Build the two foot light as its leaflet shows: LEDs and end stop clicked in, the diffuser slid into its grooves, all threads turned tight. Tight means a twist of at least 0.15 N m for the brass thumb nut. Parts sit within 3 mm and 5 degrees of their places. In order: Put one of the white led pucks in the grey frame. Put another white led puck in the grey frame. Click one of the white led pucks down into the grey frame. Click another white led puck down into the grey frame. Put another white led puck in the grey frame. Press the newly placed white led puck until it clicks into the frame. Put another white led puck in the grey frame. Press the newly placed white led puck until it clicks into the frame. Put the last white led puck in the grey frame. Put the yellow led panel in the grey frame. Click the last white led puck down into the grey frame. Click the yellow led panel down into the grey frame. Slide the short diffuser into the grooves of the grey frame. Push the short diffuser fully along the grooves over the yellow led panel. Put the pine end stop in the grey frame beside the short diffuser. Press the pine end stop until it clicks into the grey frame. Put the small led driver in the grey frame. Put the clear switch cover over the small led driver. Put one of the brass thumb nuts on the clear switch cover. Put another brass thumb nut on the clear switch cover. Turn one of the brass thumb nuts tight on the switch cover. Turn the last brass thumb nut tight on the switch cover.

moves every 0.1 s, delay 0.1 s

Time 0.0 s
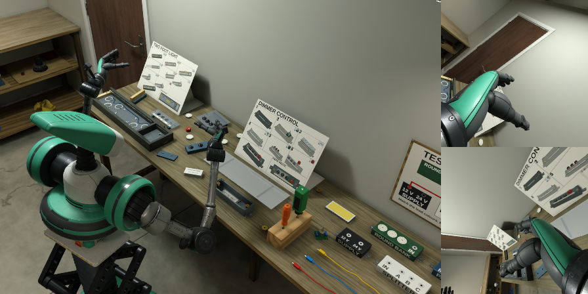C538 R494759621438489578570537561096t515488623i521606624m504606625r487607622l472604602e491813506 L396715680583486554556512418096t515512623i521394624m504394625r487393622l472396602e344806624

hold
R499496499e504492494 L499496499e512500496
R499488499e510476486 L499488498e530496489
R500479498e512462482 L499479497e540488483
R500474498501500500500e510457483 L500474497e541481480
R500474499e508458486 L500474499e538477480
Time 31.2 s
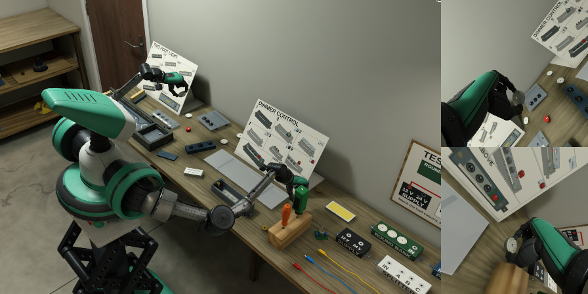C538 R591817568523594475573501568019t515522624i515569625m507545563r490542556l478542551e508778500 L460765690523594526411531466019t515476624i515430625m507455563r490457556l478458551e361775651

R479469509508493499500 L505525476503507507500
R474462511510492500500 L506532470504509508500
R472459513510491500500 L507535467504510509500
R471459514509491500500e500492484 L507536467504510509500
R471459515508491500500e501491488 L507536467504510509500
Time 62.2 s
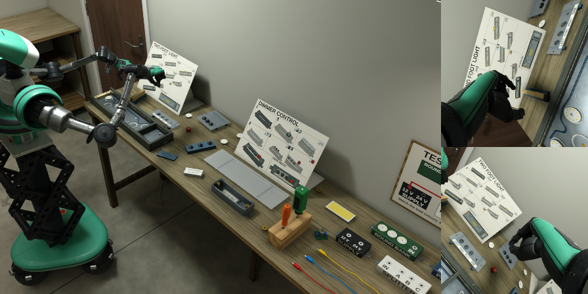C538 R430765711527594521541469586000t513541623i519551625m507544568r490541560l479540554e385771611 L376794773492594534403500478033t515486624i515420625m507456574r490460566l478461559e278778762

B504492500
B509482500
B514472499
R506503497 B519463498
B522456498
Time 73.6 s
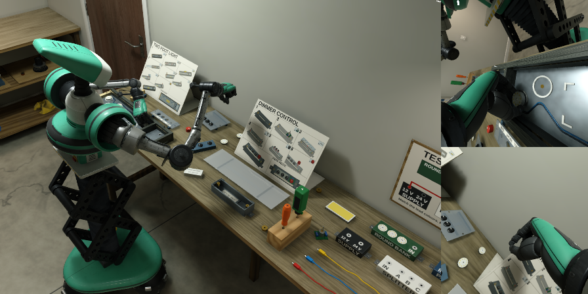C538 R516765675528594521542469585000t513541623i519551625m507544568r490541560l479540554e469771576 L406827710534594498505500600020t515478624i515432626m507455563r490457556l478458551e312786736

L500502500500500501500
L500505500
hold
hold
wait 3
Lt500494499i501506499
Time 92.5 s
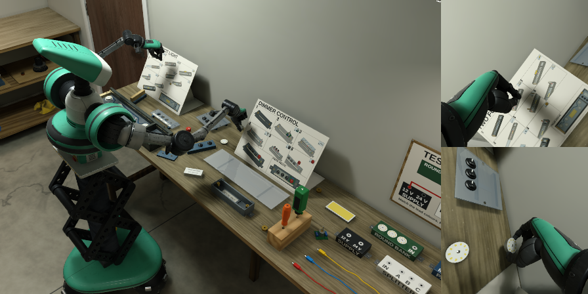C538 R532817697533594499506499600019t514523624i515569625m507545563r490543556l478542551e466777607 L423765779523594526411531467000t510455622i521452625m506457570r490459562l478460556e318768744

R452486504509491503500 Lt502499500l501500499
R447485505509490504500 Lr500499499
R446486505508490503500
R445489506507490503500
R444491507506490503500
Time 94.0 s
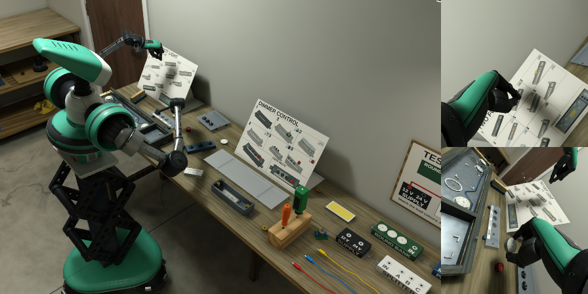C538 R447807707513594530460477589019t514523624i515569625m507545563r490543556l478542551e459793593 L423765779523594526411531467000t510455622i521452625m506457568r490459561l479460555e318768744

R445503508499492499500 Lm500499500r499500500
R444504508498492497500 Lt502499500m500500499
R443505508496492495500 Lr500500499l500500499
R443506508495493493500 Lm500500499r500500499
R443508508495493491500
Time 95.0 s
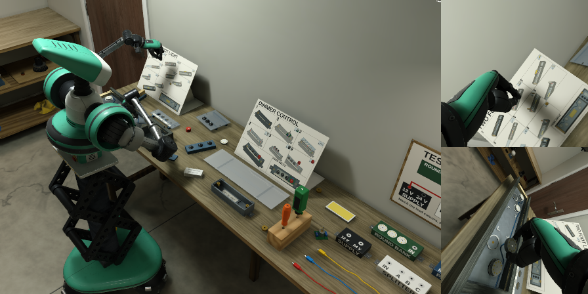C538 R391814715525594523436499576019t514523624i515569625m507545563r490543556l478542551e444798625 L423765780523594526411531467000t510455622i521451625m506456569r490459561l478460555e318768744

R500500499
Li500501500
hold
hold
Lt502502501i500498501m500500501r500500501l501500501
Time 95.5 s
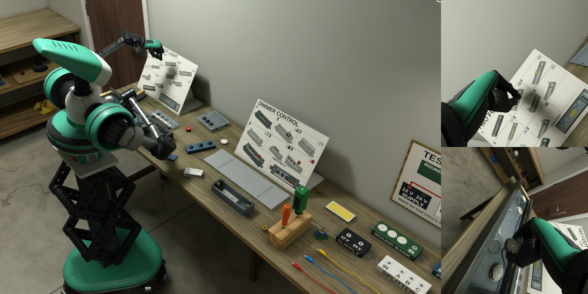C538 R389814715526594522435500576019t514523624i515569625m507545563r490543556l478542551e443797626 L423765779523594526411531467000t510455622i521452625m506456569r490459561l478460555e318768744

Lm500500502r500500502l501500502
Lt502500500i500499500m500500503r500500503
R500500500 Lt502498499i500502499m500500501r500500501
R500507499 Lm500500499r500500499l500500499
R501515499 Lm500500498r500500498
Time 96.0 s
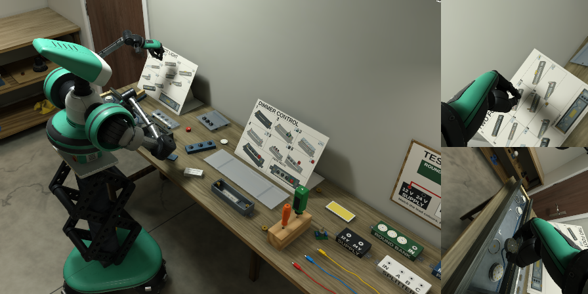C538 R389814715526594522435500576019t514523624i515569625m507545563r490543556l478542551e443797626 L423765779523594526411531467000t510455622i521451625m506456571r490459563l479460557e318768744

R501521498 Lm500500498r500500498l500500498
R501524499
R500521500
R500515500
R500508500
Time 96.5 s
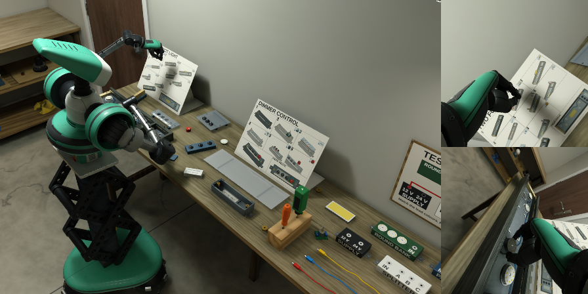C538 R389825715526594522435500576019t514523624i515569625m507545563r490543556l478542551e442801622 L423765779523594526411531467000t510454622i521451625m506456569r490459561l478460555e318768744

hold
Li500501500
hold
hold
hold
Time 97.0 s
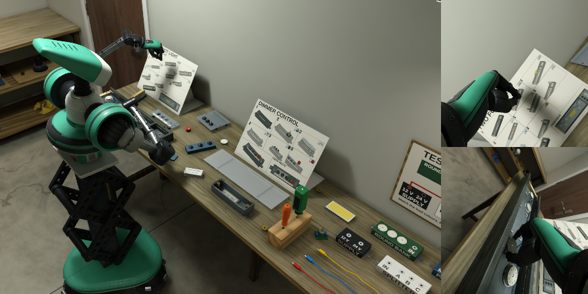C538 R390826715526594522435500576019t514523624i515569625m507545563r490543556l478542551e442801621 L423765779523594526411531467000t510454622i521451625m506456569r490459561l478460555e318768744

hold
R500503499
R500505499501500500500
R499504499 Lt502499500
hold
R500501500
hold
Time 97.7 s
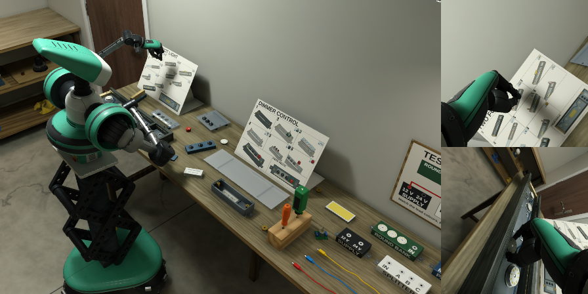C538 R389828714526594523435499576019t514523624i515569625m507545563r490543556l478542551e442802620 L423765779523594526411531467000t510455622i521451625m506456569r490459561l478460555e318768744

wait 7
Li499501499
hold
Rt501509498i501492498
Rt500502500i500498500
Rt500499500i500501500 Li500502500
Rt500499500i500501500
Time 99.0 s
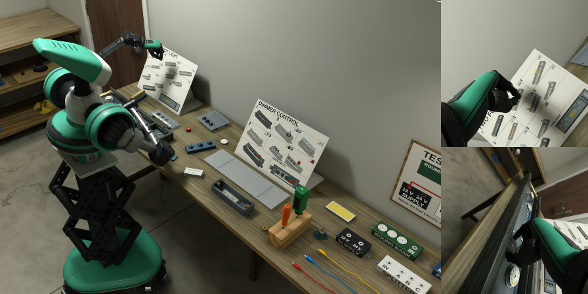C538 R389828714526594523435499576020t514522624i515570625m507545563r490543556l478542551e442802620 L423765779523594526411531467000t510454622i521451625m506456569r490459561l478460555e318768744

Rt500498500i500502500
Rt500498500i500502500
Rt500496500i500505500m500499502r500499502l500499501
Rt501497500i501504500m500499506r500499504l500499503 Li500501500
Rm500498507l501498506 Lt502500500
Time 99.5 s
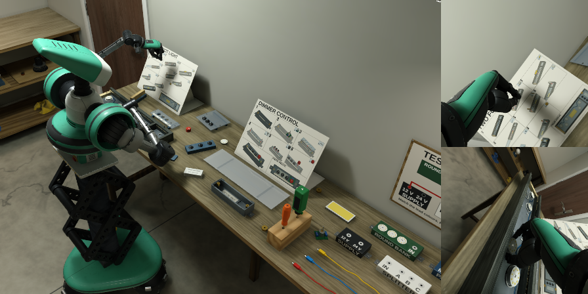C538 R390828714526594523435500576026t514518625i515575626m507544564r490542557l478542551e442802620 L423765779523594526411531467000t510455622i521451625m506456569r490459561l478460555e318768744

Rt501500500m500499507r500499506l500499503 Ll500500501
R500498500t501500500i500499500m500500505l500500502 Lt502501500i500499500m500500501r500500501
R500494500m500501504r500499505l500500502 Lm500500502r500500502l501500502
R499489500t501501500r500500502 Lt502499500m500500502
R499487500t500501500r500500502 Li500498501
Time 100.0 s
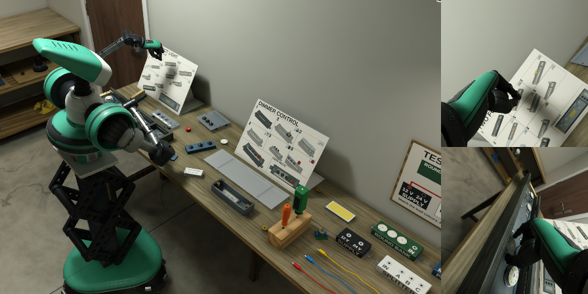C538 R390827714526594523435500576027t515517624i515575626m507544574r490540565l478540557e442802620 L423765779523594526411531467000t510457622i521453624m506456570r490459562l479460557e318768744

R500489500l500500502
R501494500 Lt502499500
Lt502499500
R500499500l501499501 Lt502498500i500501500m500500499r500500499l500500499
hold
Lm500500498r500500498l500500499
Ll500500499
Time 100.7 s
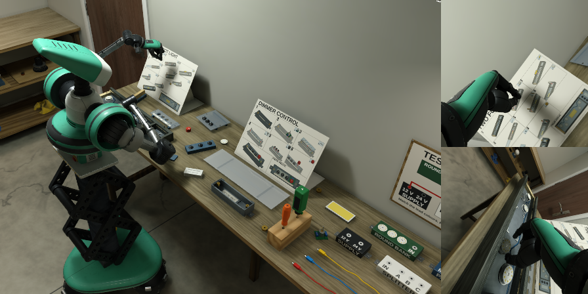C538 R389823714526594523435500576026t515518624i515575626m507544574r490540566l479539560e443800622 L423765779523594526411531467000t510455622i521451625m506456569r490459562l479460556e318768744

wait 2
Rt500504500i500496500
Rt500505500i500495500
Rt500505500i500495500
Rt500505500i500494500
Rt500504500i500494500
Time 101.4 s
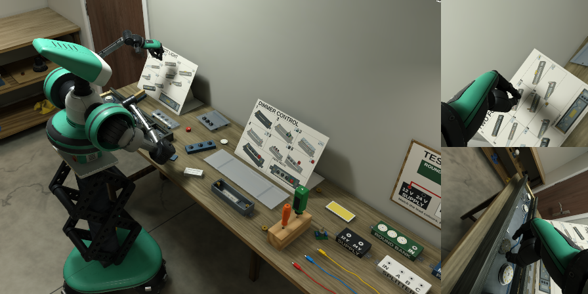C538 R389823714526594523435500576018t515523625i515570626m507544574r490540566l479539560e442800622 L423765779523594526411531467000t510455622i521451625m506456569r490459561l478460555e318768744

Rt500505500i500494500
Rt500505500i500494500
Rt500505500i500494500
Rt500505500i501494500
Rt500505500i501494500
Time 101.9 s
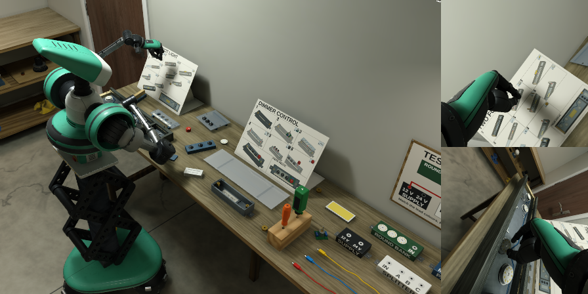C538 R389823714526594523435500576006t515530625i515560626m507544574r490540566l479539560e442800622 L423765779523594526411531467000t510455622i521451625m506456569r490459561l478460555e318768744

Rt500505500i501494500
Rt500505500i501494500
Rt499505500i500495500
Rt500505500
R500500499t500506500
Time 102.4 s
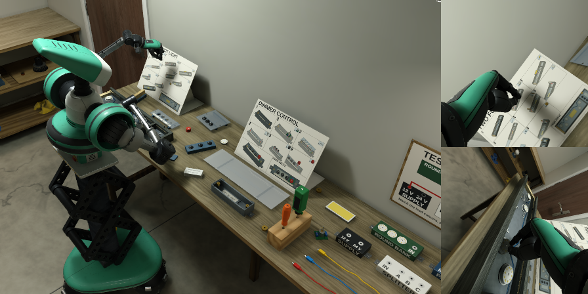C538 R389823714526594523435500576000t515538625i517552626m507544574r490540566l479539560e442800622 L423765779523594526411531467000t510455622i521451625m506456569r490459561l478460555e318768744

R499503497t501505498i501495498
R498506496t501505498m500500497r500500497l500500498
R499508497t500503499i500498500
R499510499t500505499m500500499r500500499l500500499
R500514499t501510498i501496499
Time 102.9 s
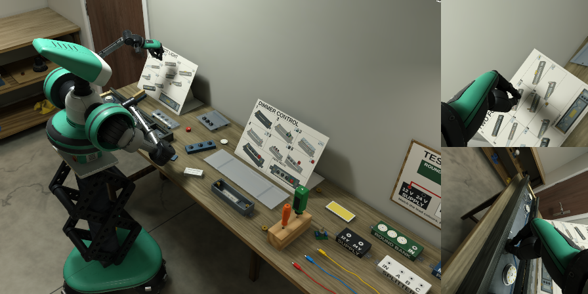C538 R389825713526594523435499576000t514538625i517550625m507544572r490540564l479539558e442801621 L423765779523594526411531467000t510455622i521451625m506456569r490459561l478460555e318768744

R501518500t504524491i504480491m500500499r500501498l500501499
R501522500t505532485i506473485m500500497r500500497l501500497
R501525501t505527488i505476488m500500497r500500497l501501498
R502526499t506527488i505477488m500500497r500500497l500501498
R503523497t508529487i505478488m500500497r500500497l500500498
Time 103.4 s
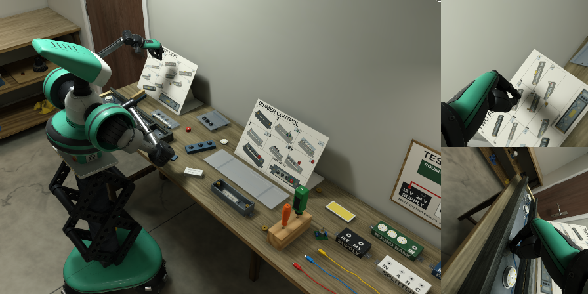C538 R388825714526593526435496576000t510540624i518545624m507544569r490540561l479540555e442802620 L423765779524594526411532467000t510455622i521451625m506456569r490459561l478460555e318767744

R501501502500500500500t505502500i499506502m500500498r499501499l500500499 L501501502
Rm500500502r500500502l500499502
Rm500499505r500500504l500499503
Rt505518494i502486494m500500503r500500502
Rt505519493i503485494m500500499r500501499l500501499
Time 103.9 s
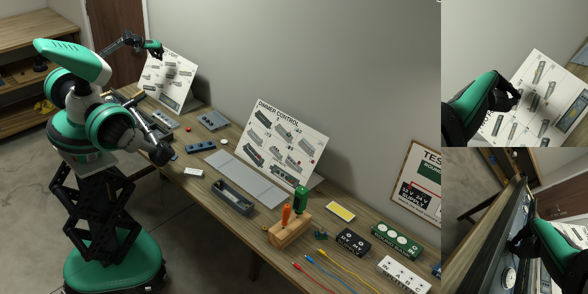C538 R388825715525593527435496576000t512540625i518549625m507543571r490540562l478539557e442802620 L423765779523594526411531467000t510455622i521451625m506456569r490459561l478460555e318768744

R499503498m500500497
R500502499t504496501i495505501m500500499r500500499
Rt507495502i500506502m500500502r500499502l501499502
Rt506497501m500500504r500499503l501499503
Rt506499501i500506502m500500504r500500503
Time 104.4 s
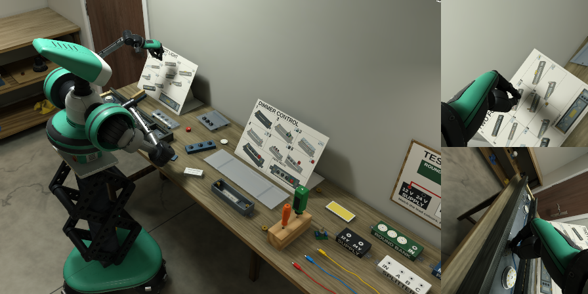C538 R388825715526593527435496576000t508542623i518546624m507544570r490540562l479540557e442802620 L423765779523594526411531467000t510455622i521451625m506456569r490459561l478460555e318768744

R500497500r500500502l500500502
R500490499499500500500t505499500r500500502
R500482498498500500500i500504501m500500501
R501474498498500500500t505500500i501502500
R502472498498501500500t505501500i501501500m500500499r500500499
